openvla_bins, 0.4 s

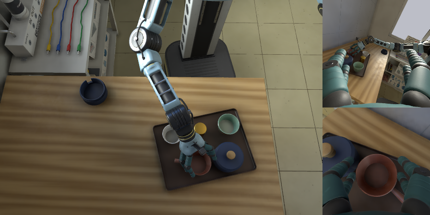R 143 202 951, 40 77 50, -81 55 -21, 84, tips 19 -51 132, 19 50 133, -19 52 132, -19 -52 133. L 534 -160 789, -96 28 -3, -28 -96 -1, 112, tips 19 66 131, 19 -66 131, -19 -66 131, -19 66 131. Base. Camera 1030, 1 -35 -94

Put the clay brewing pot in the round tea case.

128 128 128 128 128 128 177 128 135 128 128 119 128 128 123 128 128 134 128 128 128 128 128 128 128 255 128 128 128 128 128 128 128 128 128 128 128 128 128 128 128
